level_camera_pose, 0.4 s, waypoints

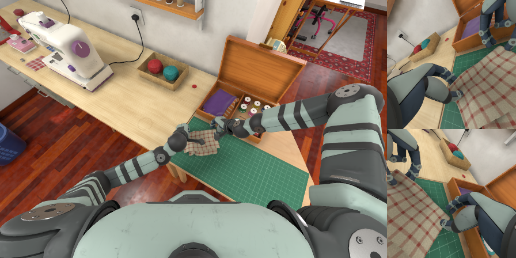R 102 681 353, -24 97 -5, -25 -2 97, 24, tips 12 21 104, 20 58 105, 5 58 105, -9 34 55. L -28 684 325, 19 98 6, 15 3 -99, 25, tips 13 -21 105, 20 -58 105, 5 -58 105, -8 -34 55. Base. Head 0 62. Camera 1467, 0 89 47, 100 0 0
R525670338476597495475498597024t500500500i500500500m500500500r500500500 L493671331519598506515503401025t500500500i500500500m500500500r500500500 B500500500 E500500

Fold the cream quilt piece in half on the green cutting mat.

R525662332474596500474493596024 L494663326518598510515507401024r500500499
